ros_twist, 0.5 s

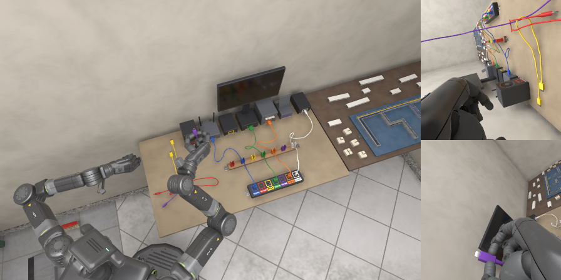R 586 -143 527, 81 57 -13, 57 -82 0, 2, tips 17 35 106, 20 59 108, 6 45 63, -10 43 56, -22 42 51. L 511 184 230, 83 15 -53, -17 98 0, 29, tips 15 -16 124, 15 -77 126, 6 -44 74, -10 -40 66, -22 -39 60. Base. Camera 98 -405 1461, 45 18 -88, 32 -95 -4

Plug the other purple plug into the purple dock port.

right_twist: {linear: {x: 0.017, y: -0.011, z: 0.078}, angular: {x: 0.13, y: -0.01, z: -0.18}}
right_gripper: {position: 0.000}
right_thumb: {thumb_x: 0.000, thumb_y: 0.000, thumb_z: 0.000}
right_index: {index_x: 0.000, index_y: 0.000, index_z: 0.000}
right_middle: {middle_x: 0.000, middle_y: 0.000, middle_z: 0.000}
right_ring: {ring_x: 0.000, ring_y: 0.000, ring_z: 0.000}
right_little: {little_x: 0.000, little_y: 0.000, little_z: 0.000}
left_twist: {linear: {x: -0.001, y: -0.042, z: 0.002}, angular: {x: 0.00, y: 0.00, z: 0.04}}
left_gripper: {position: 0.029}
left_thumb: {thumb_x: 0.000, thumb_y: 0.000, thumb_z: 0.000}
left_index: {index_x: 0.000, index_y: 0.000, index_z: 0.000}
left_middle: {middle_x: 0.000, middle_y: 0.000, middle_z: 0.000}
left_ring: {ring_x: 0.000, ring_y: 0.000, ring_z: 0.000}
left_little: {little_x: 0.000, little_y: 0.000, little_z: 0.000}
cmd_vel: {linear: {x: 0.000, y: 0.000}, angular: {z: 0.000}}
